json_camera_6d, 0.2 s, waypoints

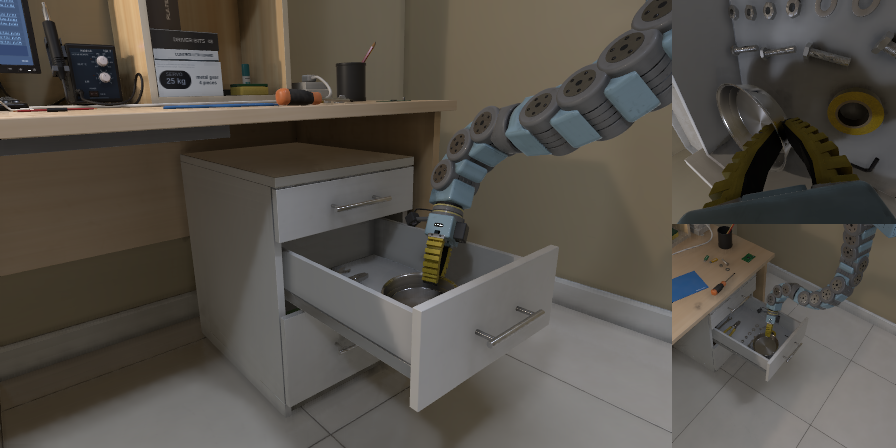R 192 119 875, -26 95 -18, 45 29 85, 2. Base. Camera 446, -2 -96 -28
{"arm": {"position": [0.192, 0.119, 0.875], "rotation": [-0.855, -0.144, 0.498, 0.446, 0.286, 0.848], "gripper": 0.002}, "base": [0.000, 0.000, 0.000]}

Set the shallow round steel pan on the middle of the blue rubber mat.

{"arm": {"position": [0.197, 0.081, 0.858], "rotation": [-0.787, -0.168, 0.594, 0.511, 0.362, 0.779], "gripper": 0.000}, "base": [0.000, 0.000, 0.000]}
